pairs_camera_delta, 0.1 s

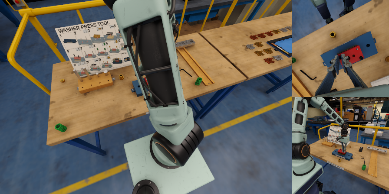R 86 -123 706, -1 54 84, -99 13 -9, 11. Base. Camera 625, 0 -53 -85

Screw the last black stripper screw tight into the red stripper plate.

position x=+0 y=+1 z=+0 rotation rx=-0.2 ry=+14.2 rz=+21.5 grip=-4
